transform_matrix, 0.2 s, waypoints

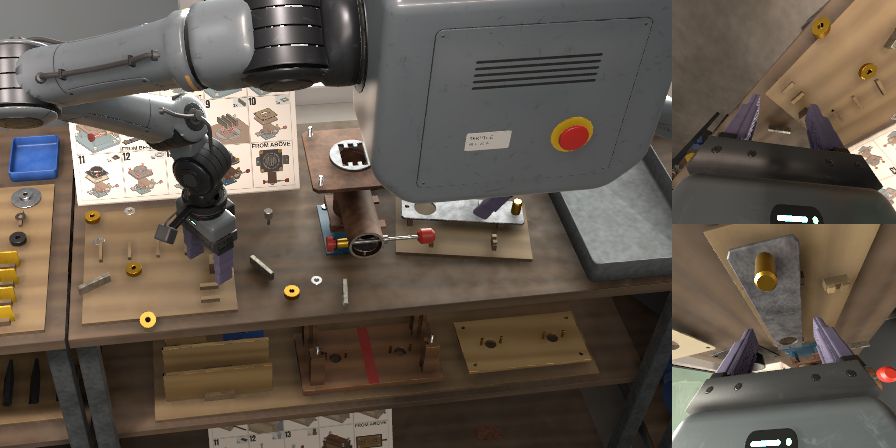R 405 -172 865, 10 49 -87, -98 20 0, 78. L 252 338 912, 0 0 -100, 83 55 0, 65. Base. Camera -872 362 2075, 71 -15 -69, -17 -99 4
right matrix: -0.175 -0.980 0.096 0.405 -0.849 0.200 0.488 -0.172 -0.498 0.004 -0.867 0.865; gripper: 0.078
left matrix: -0.553 0.833 0.004 0.252 0.833 0.553 -0.001 0.338 -0.003 0.003 -1.000 0.912; gripper: 0.065
base: 0.000 0.000 0.000

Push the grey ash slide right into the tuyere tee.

right matrix: -0.174 -0.980 0.097 0.406 -0.850 0.199 0.488 -0.166 -0.498 0.002 -0.867 0.854
